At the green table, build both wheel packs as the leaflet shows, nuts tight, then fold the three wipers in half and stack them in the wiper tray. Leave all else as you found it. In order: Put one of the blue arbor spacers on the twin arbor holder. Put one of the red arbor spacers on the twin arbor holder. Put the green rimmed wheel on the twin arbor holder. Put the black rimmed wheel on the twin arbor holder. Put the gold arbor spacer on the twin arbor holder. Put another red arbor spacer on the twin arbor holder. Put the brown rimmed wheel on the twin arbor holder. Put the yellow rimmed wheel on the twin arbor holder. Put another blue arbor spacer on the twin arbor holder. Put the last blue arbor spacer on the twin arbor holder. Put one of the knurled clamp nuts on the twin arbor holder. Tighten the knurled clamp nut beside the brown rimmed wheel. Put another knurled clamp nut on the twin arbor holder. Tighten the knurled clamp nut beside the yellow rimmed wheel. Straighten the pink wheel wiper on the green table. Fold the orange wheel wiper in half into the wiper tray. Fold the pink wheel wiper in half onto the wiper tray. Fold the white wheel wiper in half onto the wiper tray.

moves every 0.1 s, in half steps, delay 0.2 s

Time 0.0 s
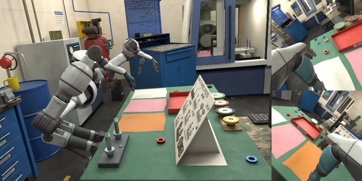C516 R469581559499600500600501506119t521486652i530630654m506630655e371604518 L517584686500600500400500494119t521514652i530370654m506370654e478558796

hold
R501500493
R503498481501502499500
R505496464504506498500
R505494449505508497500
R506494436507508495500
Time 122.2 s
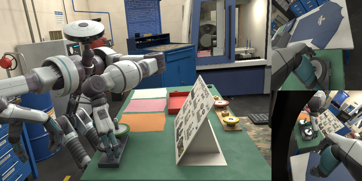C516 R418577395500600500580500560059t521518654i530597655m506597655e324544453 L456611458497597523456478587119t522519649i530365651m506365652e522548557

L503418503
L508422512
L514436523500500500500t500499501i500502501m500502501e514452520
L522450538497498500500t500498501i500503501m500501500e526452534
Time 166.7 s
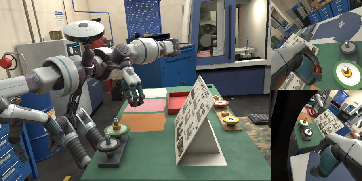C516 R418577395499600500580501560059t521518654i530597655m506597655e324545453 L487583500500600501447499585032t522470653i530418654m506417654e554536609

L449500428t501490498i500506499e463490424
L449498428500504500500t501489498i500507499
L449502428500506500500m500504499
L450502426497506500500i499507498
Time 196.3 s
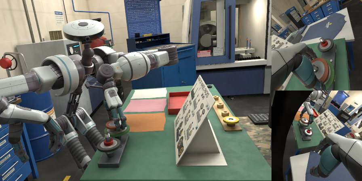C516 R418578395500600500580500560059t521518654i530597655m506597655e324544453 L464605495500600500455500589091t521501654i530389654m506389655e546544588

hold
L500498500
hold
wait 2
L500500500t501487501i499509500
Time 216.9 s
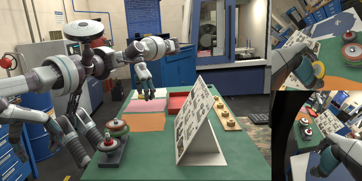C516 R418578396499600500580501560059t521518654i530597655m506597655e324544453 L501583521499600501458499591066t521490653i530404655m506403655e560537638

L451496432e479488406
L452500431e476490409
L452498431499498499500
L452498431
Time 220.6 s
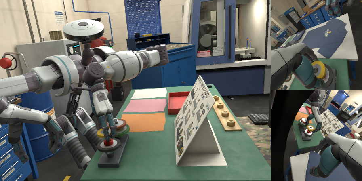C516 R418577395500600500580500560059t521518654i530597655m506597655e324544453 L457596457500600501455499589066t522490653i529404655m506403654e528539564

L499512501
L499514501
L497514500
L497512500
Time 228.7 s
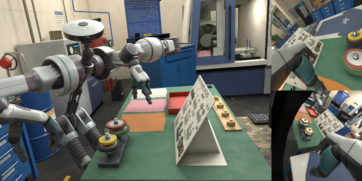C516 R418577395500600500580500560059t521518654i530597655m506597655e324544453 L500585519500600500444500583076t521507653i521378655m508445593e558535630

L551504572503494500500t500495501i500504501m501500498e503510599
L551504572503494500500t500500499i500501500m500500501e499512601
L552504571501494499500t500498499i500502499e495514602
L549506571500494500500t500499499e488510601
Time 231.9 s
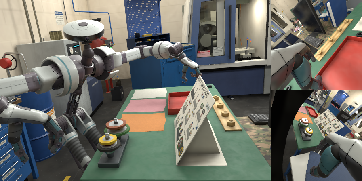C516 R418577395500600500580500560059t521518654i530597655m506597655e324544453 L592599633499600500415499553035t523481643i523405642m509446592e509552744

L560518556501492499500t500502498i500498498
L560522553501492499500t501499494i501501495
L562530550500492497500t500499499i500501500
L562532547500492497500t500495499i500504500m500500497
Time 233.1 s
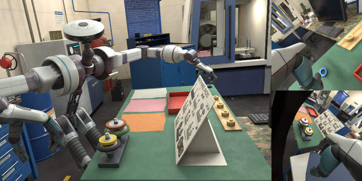C516 R418577395499600500580501560059t521518654i530597655m506597655e324544453 L627617660502600499409502540026t524474635i525410635m509446592e512552742

hold
hold
L499504499
L499510499
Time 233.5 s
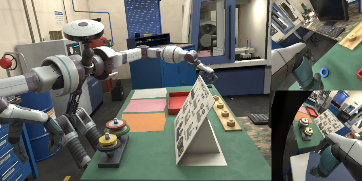C516 R418577395500600500580500560059t521518654i530597655m506597655e324544453 L628618660503600499408503540028t524476633i525408635m509446593e512552741

L497518497
L498522496
L497528495
L498530496
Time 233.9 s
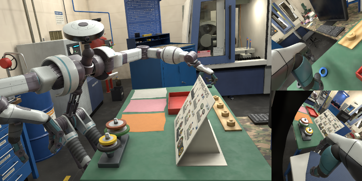C516 R418577395500600500580500560059t521518654i530597655m506597655e324544453 L628620660503600499408503540028t524476633i525408635m509446593e512552741

L498530496
L500526497499500499500
L499520499
L500512500
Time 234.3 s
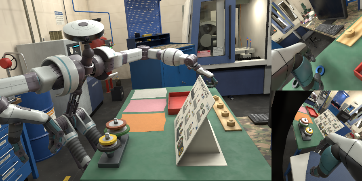C516 R418577395500600500580500560059t521518654i530597655m506597655e324544453 L628626659503600499408503540029t524476633i525408635m509446593e513553741

L500506500
hold
hold
hold
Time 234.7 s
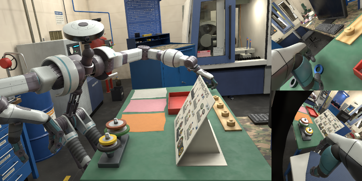C516 R418577395500600500580500560059t521518654i530597655m506597655e324544453 L628629659504600499408504540029t524476633i525408635m509446593e513553741

L500502500
L500508500
L500512500
L501512499
L501510499
L500510500
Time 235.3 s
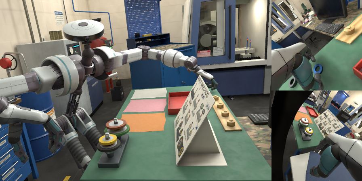C516 R418577395500600500580500560059t521518654i530597655m506597655e324544453 L628630659504600499408504540029t524476633i525408635m509446593e513553740

L499510501
L499508501
L500506500
hold
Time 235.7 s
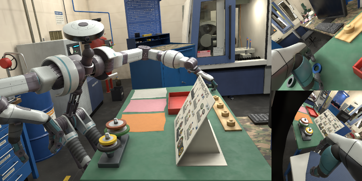C516 R418577395500600500580500560059t521518654i530597655m506597655e324544453 L628632659504600498408504540029t524476633i525408635m509446593e514553740

L500504500
L500504500
L500506500
L500506500
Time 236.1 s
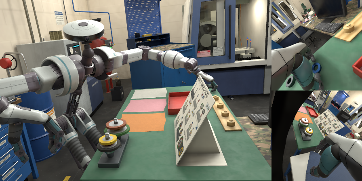C516 R418577395500600500580500560059t521518654i530597655m506597655e324544453 L628633659504600498408504540028t524476633i525408635m509446593e514554740

L500500500t500500501
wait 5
L501502501
hold
hold
L500504500
Lt500501501
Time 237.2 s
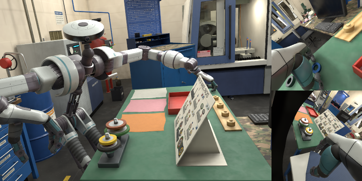C516 R418577395500600500580500560059t521518654i530597655m506597655e324544453 L628633659503600499408504540028t524476633i525408635m509446593e514554740

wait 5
Lt500497500i500502500
L501502501t500495500i501505500
hold
Lt500496500i501504500
Lt500497500i500504501
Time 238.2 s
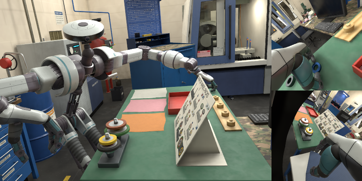C516 R418577395500600500580500560059t521518654i530597655m506597655e324544453 L628633659503600499408504540024t524473633i525411635m509446593e514554740

Lt500497500i500504501
Lt500501500i499500500
Lt500499499i500502498m500500498
Lt500497499m500501496
hold
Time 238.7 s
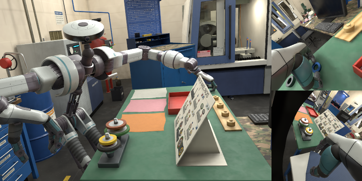C516 R418577395500600500580500560059t521518654i530597655m506597655e324544453 L628633659504600498408504540021t524471633i525414635m509446593e514554740

L500502500t500496499i500504499m500500496
Lm500500496
Lm500500496
Lm500500496
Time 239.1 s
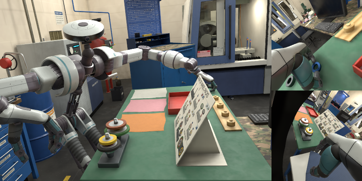C516 R418577395500600500580500560059t521518654i530597655m506597655e324544453 L628633659503600499408504540019t524470633i525415634m509446588e514554740

L501504499m500500496
hold
L500502500m500500497
hold
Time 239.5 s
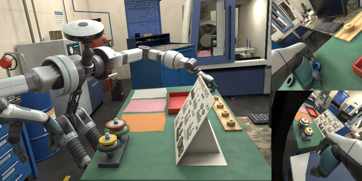C516 R418577395500600500580500560059t521518654i530597655m506597655e324544453 L628633659504600498408504540018t524469633i525415635m509446582e514554740

Li501505499m500499498
L500504500
Lm500498499
hold
hold
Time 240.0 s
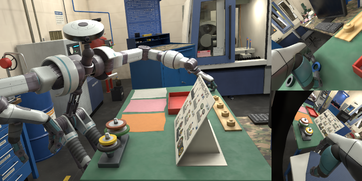C516 R418577395500600500580500560059t521518654i530597655m506597655e324544453 L628633659504600498408504540019t524469633i526415635m509445579e514554740

L501500499
L501496499
L500490500
L500484500
L500480500
L500480500
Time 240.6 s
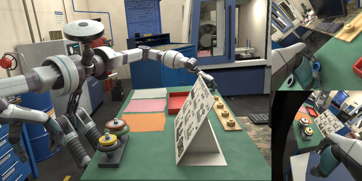C516 R418577395499600500580500560059t521518654i530597655m506597655e324544453 L628632659504600499408504540019t524469633i526415635m509444579e514553740

L500478500
L500478500
L500476500
L500474500
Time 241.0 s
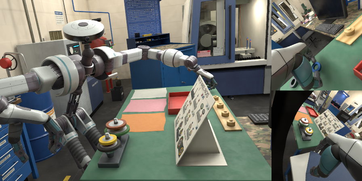C516 R418577395500600500580500560059t521518654i530597655m506597655e324544453 L628628659504600498408504540019t524469633i526415635m509444579e513553741

L500482500
L500494500
hold
hold
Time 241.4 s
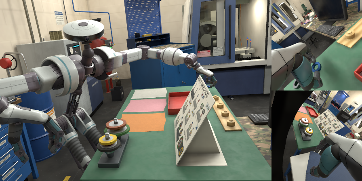C516 R418577395500600500580500560059t521518654i530597655m506597655e324544453 L628623659504600498408504540019t524469633i526415635m509444579e513552741

L491492498500502500500
L483482493500504500500
L471470488500506500500
L461460484500506500500
L451454477500508500500
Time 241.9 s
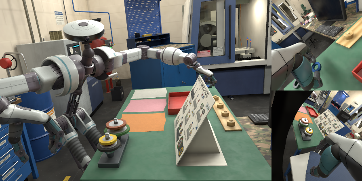C516 R418577395499600500580500560059t521518654i530597655m506597655e324544453 L626622658504600499409504541019t524469633i526415635m509444579e512552742

L446452471500508500500
L443454465500510500500
L442460459500510503500
L444468455500508503500
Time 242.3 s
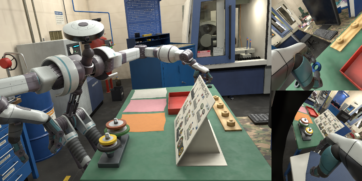C516 R418577396500600500580500560059t521518654i530597655m506597655e324544453 L617613654504600499411504546019t524469633i526415635m509444579e507550745

L443474449499508501500
L442480445499510501500e500506503
L440484444499510501500
L441484443500508500500
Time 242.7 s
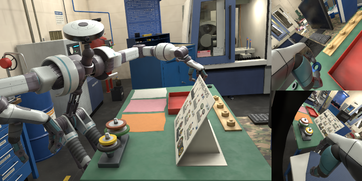C516 R418577395500600500580500560059t521518654i530597655m506597655e324544453 L605606645504600498414504551019t524469633i526415635m509444579e505549746

L441486443501508501500
L441484440500510503500
L441484440499510501500
L441484443499508501500
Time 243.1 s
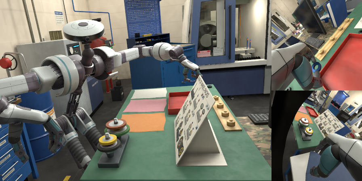C516 R418577396500600500580501560059t521518654i530597655m506597655e324544453 L592602633504600498417504556019t524469633i526415635m509444579e506550746

L441486443500508500500
L441486443500510500500
L441484440499510501500
L441484440499508501500
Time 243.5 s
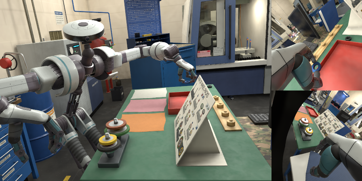C516 R418577396499600500580501560059t521518654i530597655m506597655e324544453 L580599620504600498421504561019t524469633i526415635m509444579e510550743

L441484443500508500500
L441486443501510501500
L441486443500510503500t501498500
L440484441499508501500
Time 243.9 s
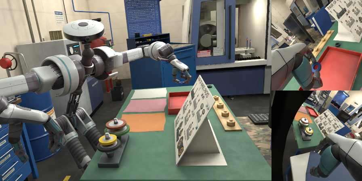C516 R418577395499600500580501560059t521518654i530597655m506597655e324544453 L568596608504600498425504566019t524469633i526415635m509444579e516551738

Re501500501 L440484441500508500500e542498459
L441484440500510500500
L443484441499510501500
L441486443499508501500
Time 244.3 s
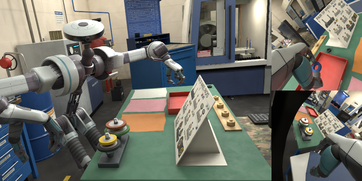C516 R418577396499600500580501560059t521518654i530597655m506597655e324544453 L555593596503600498430504571020t525470634i526415635m509444579e524552731

L441486443500508500500
L443488441500508500500e550496435
L443490438500508500500e551494428
L443492438500508503500e549494423
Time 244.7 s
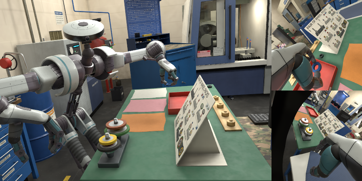C516 R418577396499600500580501560059t521518654i530597655m506597655e324544453 L543590584503600497434504575020t525470634i526415635m509444579e534552720

L443496438500506503500e549498418
L443498438500506500500e547498414
L443498438500506500500e544498405
L443498438500506500500e540492401
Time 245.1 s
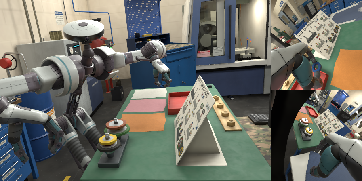C516 R418577395499600500580501560059t521518654i530597655m506597655e324544453 L531588571502600497438503578020t525470634i526415635m509444579e545551704

L443500438
L443500438500504500500
L444502437499506501500
L444500437499506501500e522496397
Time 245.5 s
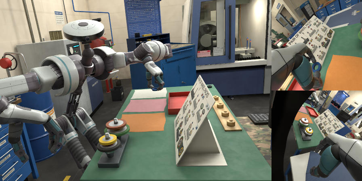C516 R418577396499600500580501560059t521518654i530597655m506597655e324544453 L520588558502600497441504581020t525470634i526415635m509444579e554550684

L443500438500506500500e518492393
L441500437499506499500e512488393
L443498438499506499500
L443498438
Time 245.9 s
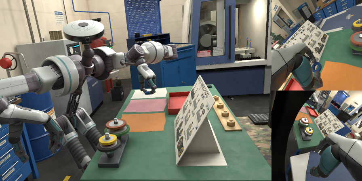C516 R418577396499600500580501560059t521518654i530597655m506597655e324544453 L508588545502600497444503583020t525470634i526415635m509444579e559549662

L443500438500504500500
L444500437499506501500e491490399
L444500437499506501500
L443500438500506500500
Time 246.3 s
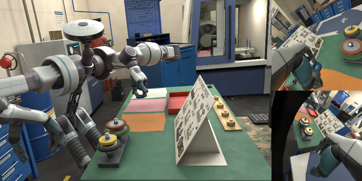C516 R418577396499600500580501560059t521518654i530597655m506597655e324544453 L496588531502600497447504585020t525470634i526415635m509444579e560548639

L443500438500506500500
L443500438e479492409
L444500440497504500500
L444500440499506499500
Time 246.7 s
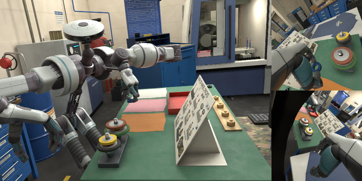C516 R418577396499600500580501560059t521518654i530597655m506597655e324544453 L484588518502600497451503587020t525470634i526415635m509444579e558547619

L447504442500506500500
L450510445499506501500e470500431
L455516452
L465524464497504500500
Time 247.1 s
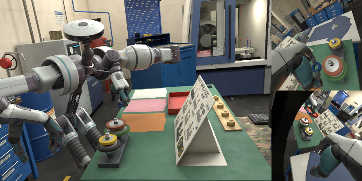C516 R418577395499600500580501560059t521518654i530597655m506597655e324544453 L473588505502600497454503589020t525470634i526415635m509444579e552546600

L476530476
L489532488
L496528496500500500500
L500526500
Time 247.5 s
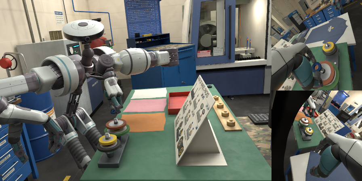C516 R418578395499600500580501560059t521518654i530597655m506597655e324544453 L465593497502600497456504590020t525470634i526415635m509444579e547548590

L501520501
L501516501
L500510500
hold
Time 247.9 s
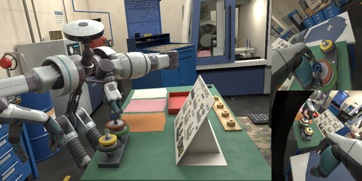C516 R418577395500600500580500560059t521518654i530597655m506597655e324544453 L465598497502600497456504590020t525470634i526415635m509444579e547551589

L500502500
hold
hold
hold
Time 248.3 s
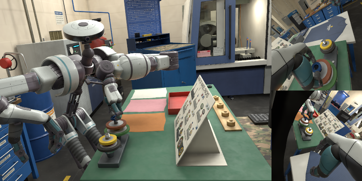C516 R418577395500600500580500560059t521518654i530597655m506597655e324544453 L465600496502600497456504590020t525470634i526415635m509444579e547552590

L503500500
L504502498
L503504497
L501506499
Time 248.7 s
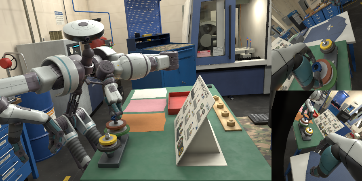C516 R418577395500600500580500560059t521518654i530597655m506597655e324544453 L465600496502600497456504590020t525470634i526415635m509444579e547552590

L500506500e500496500
L499506501
L499506501
L500508500
